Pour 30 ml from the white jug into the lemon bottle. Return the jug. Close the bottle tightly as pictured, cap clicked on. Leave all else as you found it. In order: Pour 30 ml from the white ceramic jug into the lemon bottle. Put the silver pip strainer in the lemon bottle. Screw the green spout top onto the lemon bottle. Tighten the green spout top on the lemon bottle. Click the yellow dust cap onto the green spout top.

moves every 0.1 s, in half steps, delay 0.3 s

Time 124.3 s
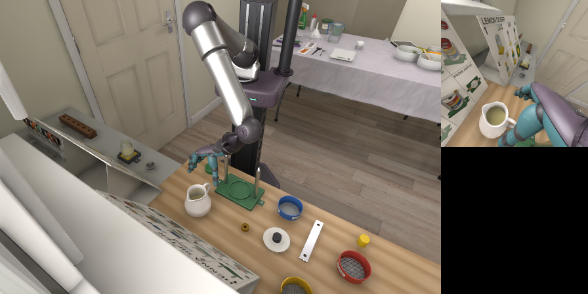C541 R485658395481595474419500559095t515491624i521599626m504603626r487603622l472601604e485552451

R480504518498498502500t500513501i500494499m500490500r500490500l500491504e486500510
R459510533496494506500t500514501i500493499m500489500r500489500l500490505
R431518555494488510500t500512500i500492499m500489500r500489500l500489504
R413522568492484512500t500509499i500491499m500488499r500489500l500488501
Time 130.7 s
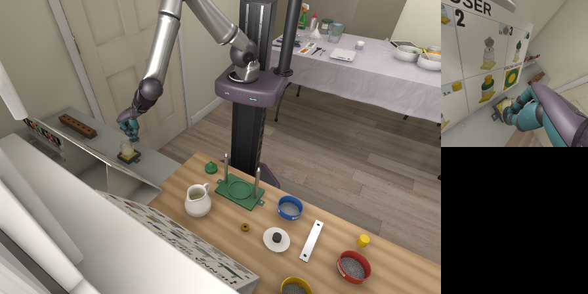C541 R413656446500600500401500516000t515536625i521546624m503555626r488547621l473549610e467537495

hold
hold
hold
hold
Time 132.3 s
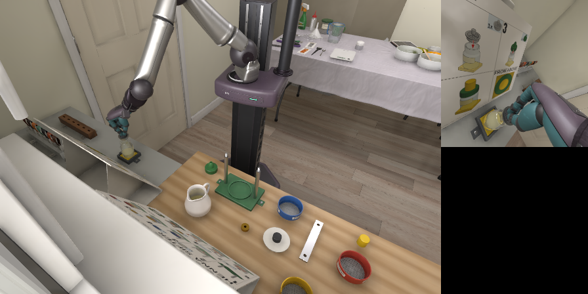C541 R400659453493599509401492509000t515536625i521546624m503555626r488547621l473549610e463540496

R502516496
R502514500
R502510500
R504508500t500509498i500499500m501494498
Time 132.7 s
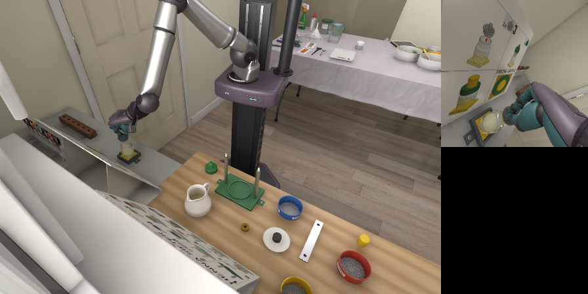C541 R400661452481595524402479507000t515536625i521546624m503555626r488547621l473549610e463544486

R506504498
R506502496
R506500494
R504500498492500494500
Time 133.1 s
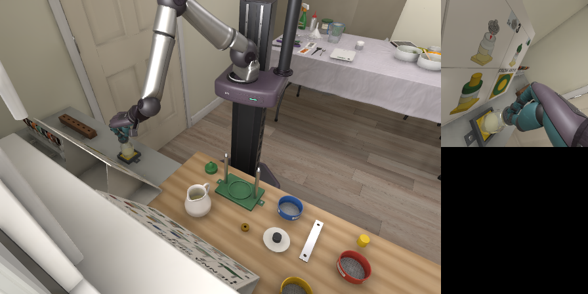C541 R400663452480595525403478506000t515536625i521547624m504556627r488547621l473549610e462546484

R500500502484500488500t499506498
R496502510478500484500t499505499i500499500
R494504512474498482500
R492506514474500482500
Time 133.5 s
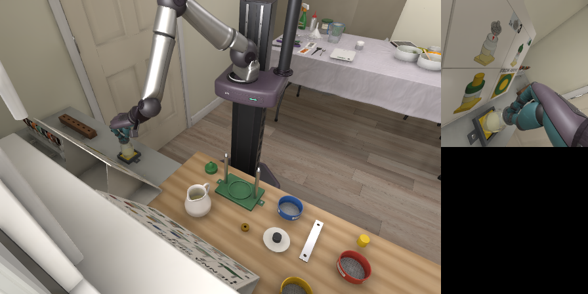C541 R401663451482595524402479507000t515537625i521547625m504556627r488547621l473549610e462546483

R492506514476500482500t499507498m500494497
R494506510482500486500
R496504508486500490500e489502532
hold
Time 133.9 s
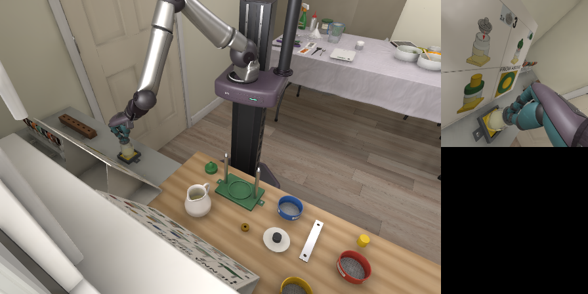C541 R400664452491599511401490509000t515536625i521546624m504556627r488547621l473549610e461544490

hold
hold
hold
Rt500505498m501496498
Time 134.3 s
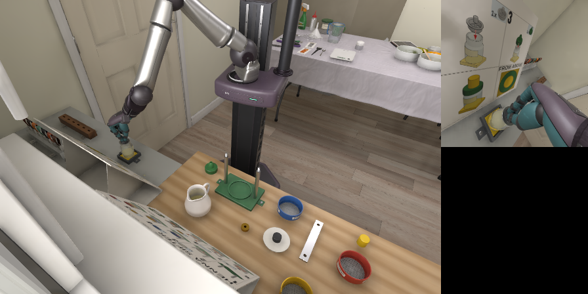C541 R399665453497600504400497509000t515536625i521546624m503555626r488547621l473549610e459544496

Rt500502499m500499499
Rt500499500i500501500m500501500r500501500l500501500
Rt500497500i500503501m500503500r500504500l500504500
Rt500495500i500507502m500505500r500506500l499505500
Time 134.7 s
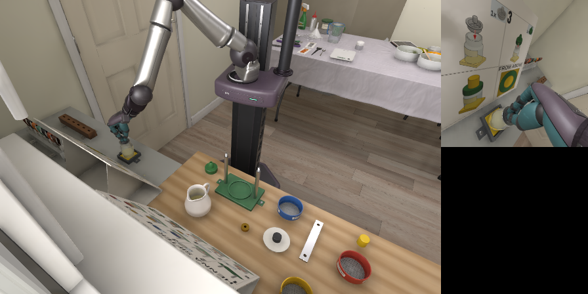C541 R399665453497600503400497509000t515536625i521546624m504555626r488547621l473549610e459544496

Rt500490499i501519502m500513499r499519500l500518500
Rt500494499i500519501m500509499r500517501l500516500
Rm500505499r500512500
Rl500505500
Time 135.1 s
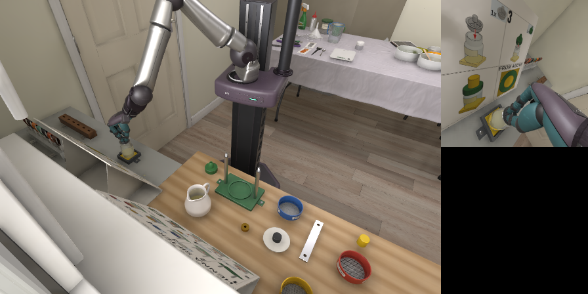C541 R399665453497600503400497509008t515531625i521548625m504560626r488551621l472553610e459544496

Rt500501500r500501500l500502500
hold
hold
R502474500500498500500t500494500i500507500m500505500r500506500l500506500
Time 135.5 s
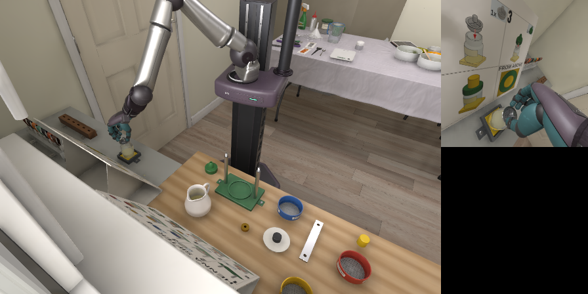C541 R399665453497600503400497509025t515526624i521566625m504567625r487567621l472568610e459544496

R508452500500496502500t500482500i500518500m501515500r500518500l500518500
R526440496500484508500t500478500i500522500m500521500l499521499
R548446495498472512500r500514500l500515498
R566470491498462518500r500508500
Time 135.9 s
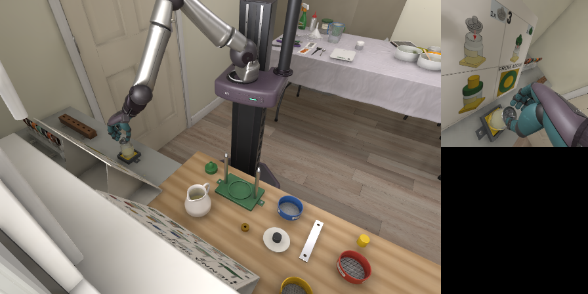C541 R399664453497600503400497509031t515524624i521570626m504570625r487570622l472572610e459544496

R576492491496458518500m500503500
R580508490496456520500
R580514490496454518500e487506534
R580516490494452520500e475516540
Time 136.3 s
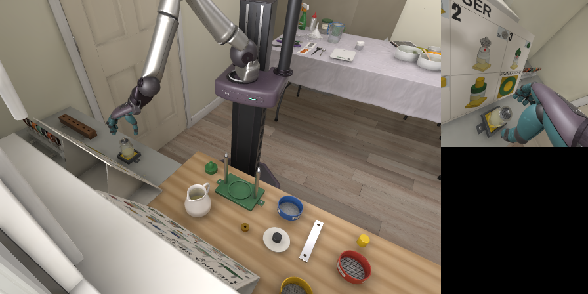C541 R406656452489599502401490494069t515505624i521589626m504589625r487588622l472591608e466537498

R578518489494452520500e469524541
R578518487494452520500e467528535
R578516485494452518500e465532531
R580516486496452516500e465532529
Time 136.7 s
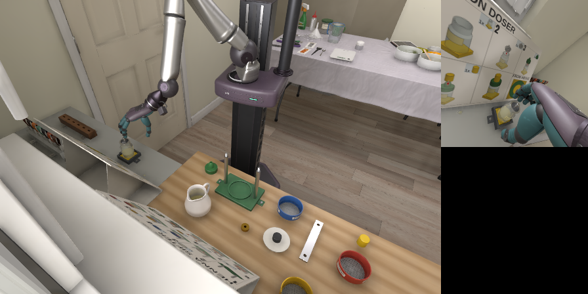C541 R418659450479598496407479470070t515504624i521589625m504589625r487589622l472591608e466536503

R580516488496452516500
R580516490498452514500
R580518490500452512500
R580518488502450508500
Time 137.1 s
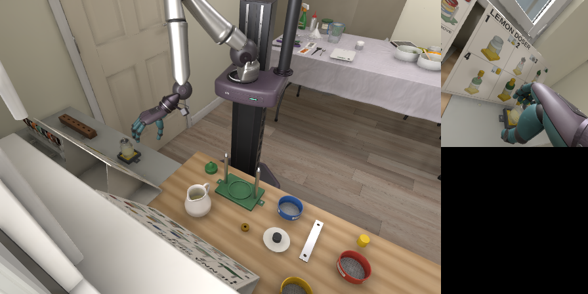C541 R429661448472595487420469448070t515504624i521589625m504589625r487589622l472591608e461540508

R580518488504450506500
R578518487506450504500
R578518487508450502500
R576516487510450500500e496508506
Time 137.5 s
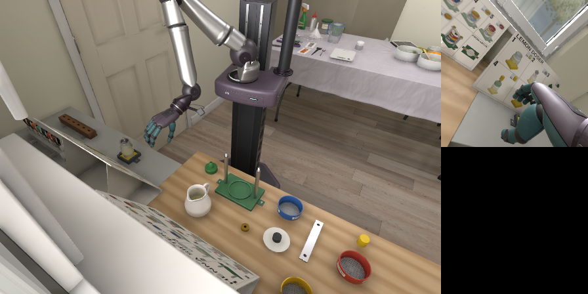C541 R442664445470593480439465429070t515504624i521589625m504589625r487589622l472591608e456545510

R576516487512450498500
R576516487514452496500
R574516487516452494500
R574516485518454492500
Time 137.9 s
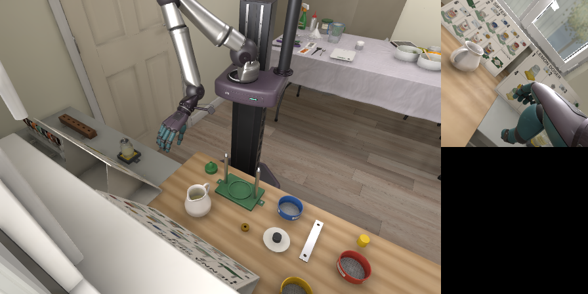C541 R453667443474594477458467415070t515504624i521589625m504589625r487589622l472591608e455547510

R572516485518454492500
R570514485518454490500
R570514487520454490500
R570514485520454490500
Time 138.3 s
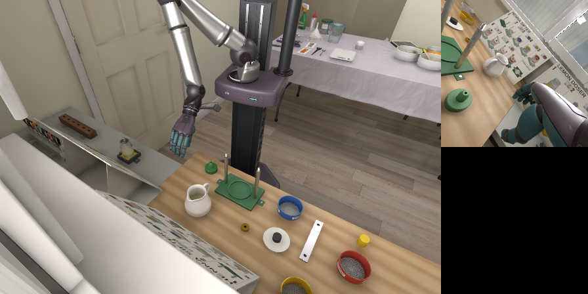C541 R466670441483596479484477404070t515504624i521589625m504589625r487589622l472591608e455546509

R570516485520456492500
R570516485520456492500
R570514485520456492500
R562512487518460492500
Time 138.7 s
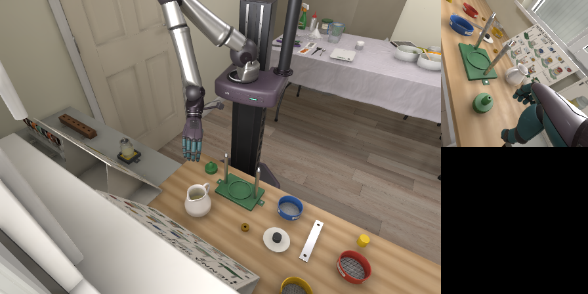C541 R478673438493599487508488401070t515504624i521589625m504589625r487589622l472591608e457545506

R550510491514468492500
R532506495508480494500
hold
R508500500502496500500
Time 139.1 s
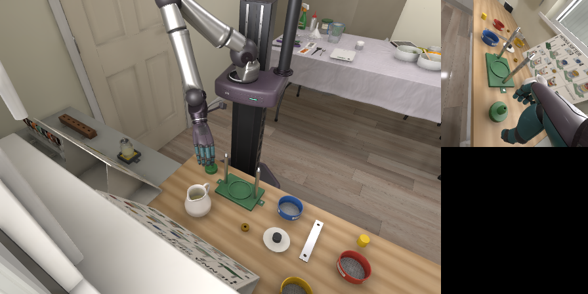C541 R487675437498600496528497404070t515504624i521589625m504589625r487589622l472591608e456547501

hold
hold
hold
hold
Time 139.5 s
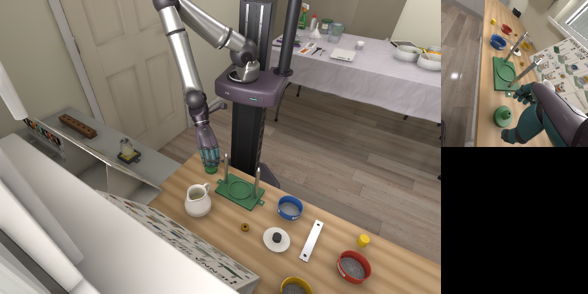C541 R491676436500600500537499407070t515504624i521589625m504589625r487589622l472591608e454549500

R498514500t500501500i500499500m500499500r500499500l500499500
R496530500
R496550500
R498562500
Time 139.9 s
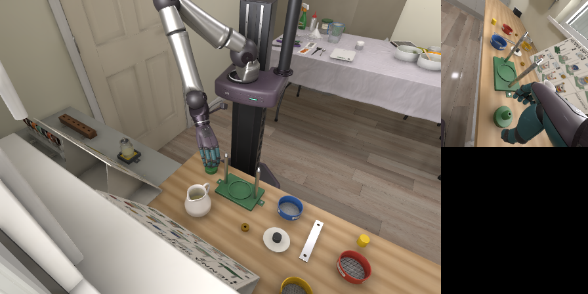C541 R492676436500600500537500407070t515504624i521589625m504589625r487589622l472591608e455549500

R500560500
R500552500
R500532502
R500518502
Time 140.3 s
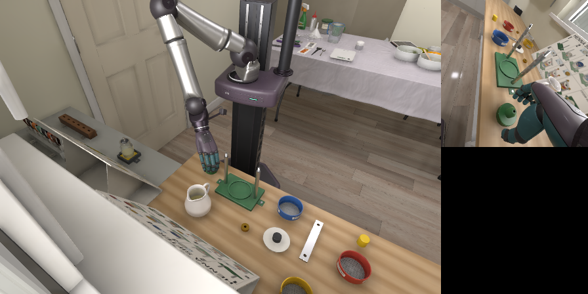C541 R491682436500600500537500407069t515505624i521588625m504589625r487589622l472590608e452554495

R502506502
hold
hold
hold
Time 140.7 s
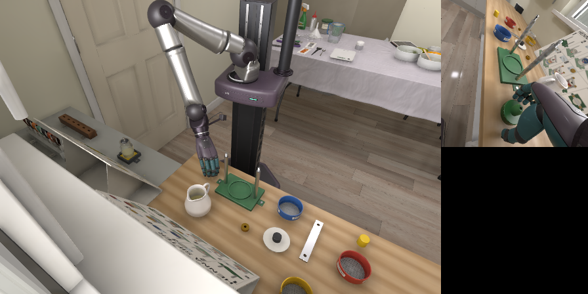C541 R491689436500600500537500407069t515505624i521588625m504589625r487589622l472590608e450560491

Rt500506500i500496500m500495500r500496500l500492501
hold
Ri500495500m500495500r500495500l500493501
Rt500505500i500495500m500495500r500495500l500495500
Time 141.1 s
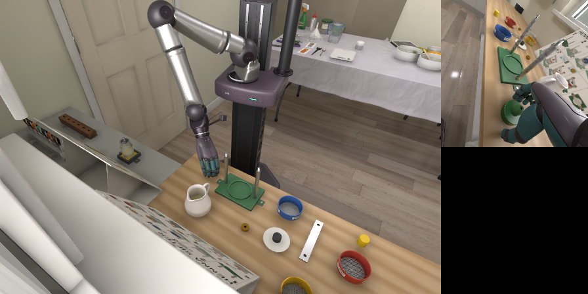C541 R491689435500600500537500407068t515505624i521588625m504588625r487589622l472590608e450560490

Ri500495500m500495500r500495500l501495500
Rt500504500i500495500m500495500r500495500l501496500
Rt500504500i500495500m500495500r500495500l500495500
Rt500504500i500495500m500495500r500495500
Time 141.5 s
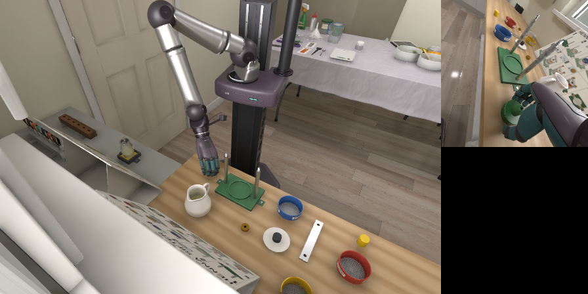C541 R491689435500600500537500407054t515512624i521582625m504581625r487582622l472580609e450560490

Rt501500500i500499500m500499500r500494500l500498500
Rt501509499i500496499m500499499
Rt501518498i500492499m500497499
Rt501525495i500489498m500494498
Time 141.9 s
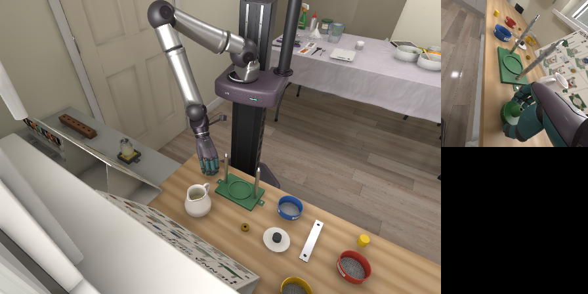C541 R491689435500600500537500407048t515514624i521577626m504577626r487576622l472575609e450560490

R500486502t501522496i500488498
R500462502t501523495i500485497m501491498r500498500l500498500
R500426502m501490498
R500392502
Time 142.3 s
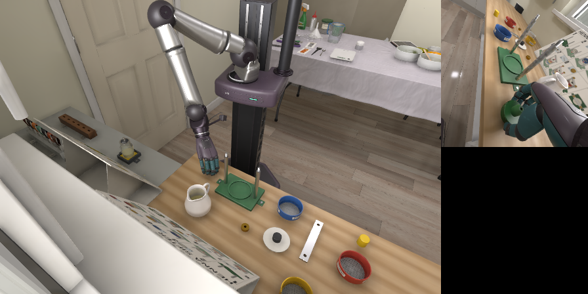C541 R491689435500600500537500407046t515517624i521578625m503578625r487572622l473575609e450560490

R492372504
R474368508500496500500
R444386515500494500500e501502682
R408414522500490500500e481552686
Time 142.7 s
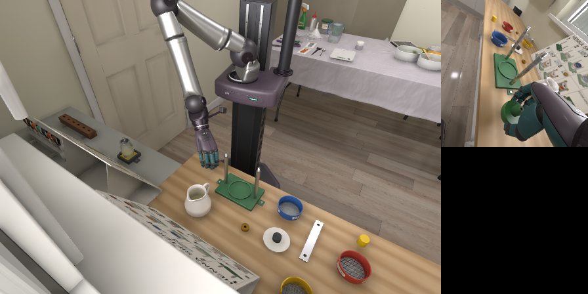C541 R491680435500600500537500407045t515517624i522577625m504578625r487571622l472573609e453552497

R377446528500488500500e473586668
R363472531500486498500e469604639
R357488533500484498500
R357496533500484498500
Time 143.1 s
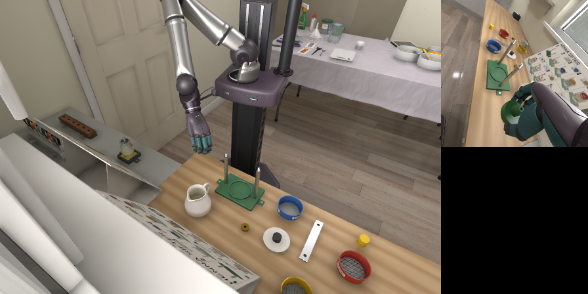C541 R484662437500600500540500408045t515517624i522577625m504578625r487570622l472573609e455548522

R357500533500484500500
R357502533500484500500
R357502533500484500500
R357502533500484500500
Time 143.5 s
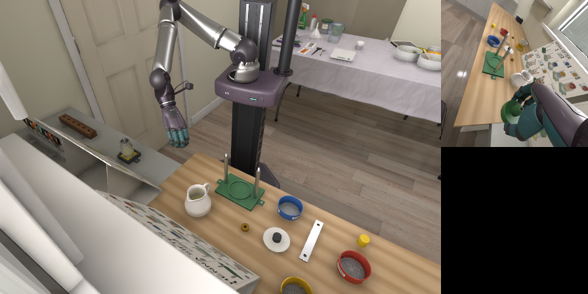C541 R459658442501600500548500412045t515517624i522577625m504578625r487570622l472573609e450565542

R357502533500484500500e478558490
R357500531500484502500t503523495i499486498e476554478
R359500531502484502500e475552466
R359502531502484502500
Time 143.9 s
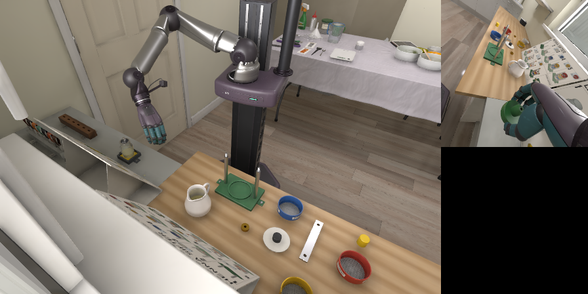C541 R436659448501600500556499417045t515517624i522577625m504578625r487570622l472573609e447576546

R369502532502486500500
R389500526500488500500
R422500519500490500500
R456498511
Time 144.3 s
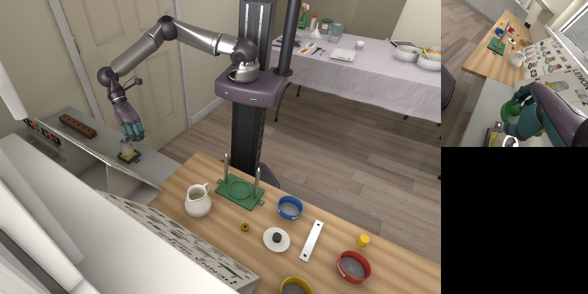C541 R416659452500600500562499422045t516517624i521577625m504578625r487570622l472573609e444584542

hold
hold
hold
Rt500522495
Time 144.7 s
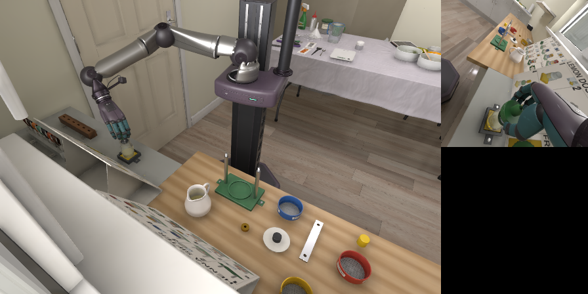C541 R401659455501600500567499426045t516517624i521577625m504578625r487570622l472573609e440589534

hold
hold
hold
hold
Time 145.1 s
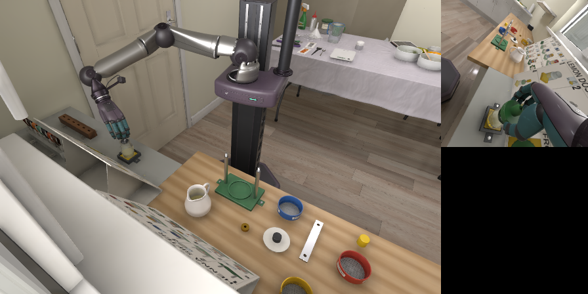C541 R400659455501600500567499426045t516517624i521577625m504578625r487570622l472573609e440589533

hold
R502506500
R502514498
R502526498500492502500
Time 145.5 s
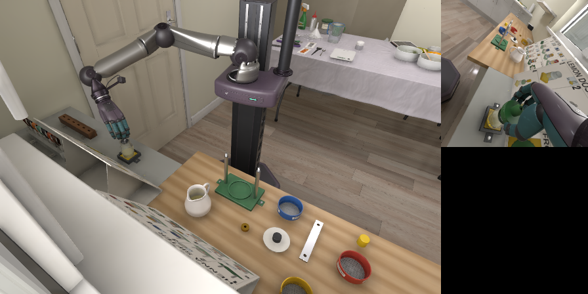C541 R400659455501600500567499426045t515517624i521577625m504578625r487570622l472573609e440589533

R502534498500484502500
R502534500500472500500
R502530500500464500500
R500520502500458500500
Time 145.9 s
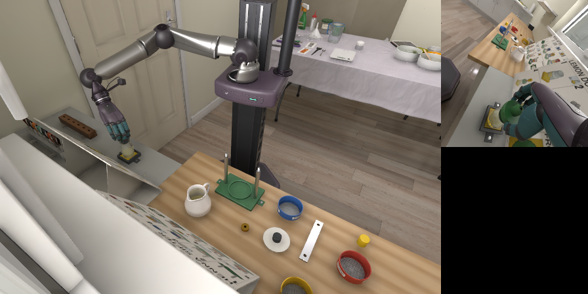C541 R400662455500600500568500427045t515517624i521577625m504578625r487570622l472573609e440590533

R502516502500456500500
R502512502500458500500
R502510502502462500500
R502512502502466500500
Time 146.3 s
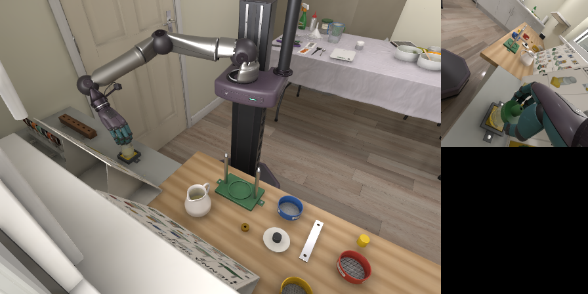C541 R400667455500600500581499441045t515517624i521577625m504578625r487570622l472573609e438594527

R502506500500470500500
R502504500500480500500
hold
hold
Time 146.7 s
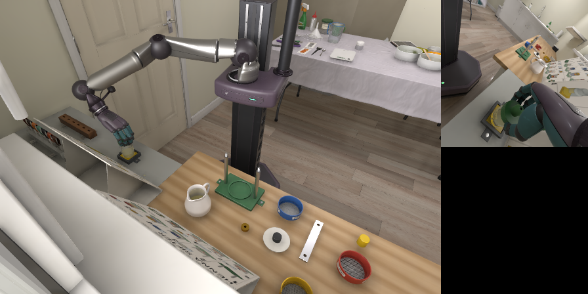C541 R400669455501600500591499459045t515517624i521577625m504578625r487570622l472573609e437596519

hold
hold
hold
R502500502500542502500e503502552
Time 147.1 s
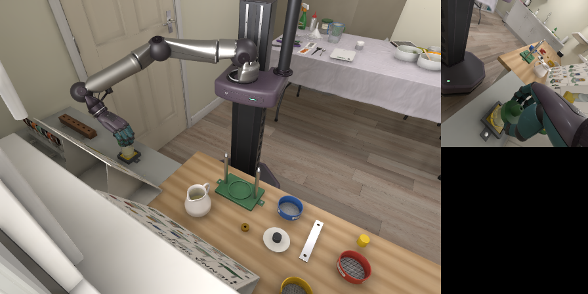C541 R400669455501600500594499465045t515517624i521577625m504578625r487570622l472573609e437597516

R504500500500582502500t502532492i499480496m501488498
R504500500500618502500t503534490i499479495
R504500500500632500500t504534490m500487497
R504500498498638500500t504534490e540448629
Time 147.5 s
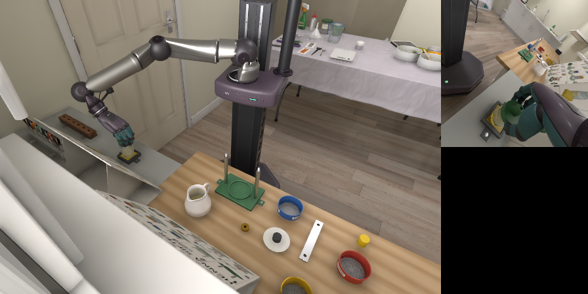C541 R400669455500600500590500457045t515517624i521577625m504578625r487570622l472573609e437597517

R504500498498640500500
R504500498498640500500
R504500498498638500500
R504502498498628502500
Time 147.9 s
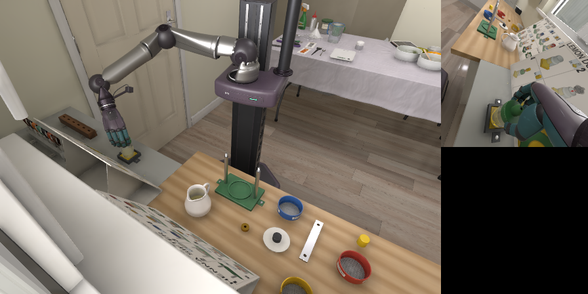C541 R400669455500600501542501409045t515518624i522577625m504578625r487570622l472573609e441592537

R504504498498620502500
R504504498498610502500
R502502500498602502500
R500502500498596502500t506535490
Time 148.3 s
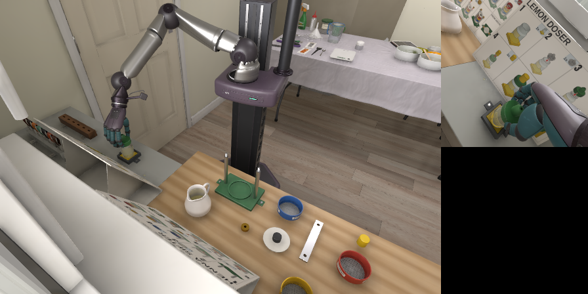C541 R400669454501600502471502404045t514517624i521577625m504577625r487570622l472573609e447573543

R500502502498592502500
R498502502500592502500
R498502502502592502500
R498502502502592502500
